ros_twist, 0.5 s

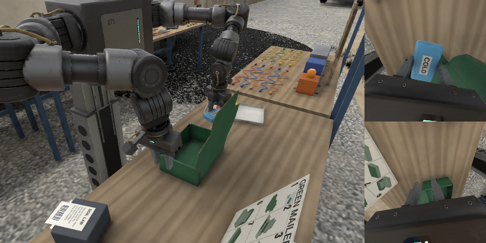R 494 -289 1027, -1 19 -98, -100 -1 0, 30. L 465 165 942, 0 0 -100, 93 -38 0, 57. Base. Camera 784 -698 1483, -41 73 -54, 86 50 2

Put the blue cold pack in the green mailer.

right_twist: {linear: {x: 0.000, y: 0.000, z: 0.000}, angular: {x: 0.00, y: 0.00, z: 0.00}}
right_gripper: {position: 0.030}
left_twist: {linear: {x: 0.022, y: -0.196, z: -0.037}, angular: {x: -0.01, y: 0.00, z: -0.38}}
left_gripper: {position: 0.046}
cmd_vel: {linear: {x: 0.000, y: 0.000}, angular: {z: 0.000}}
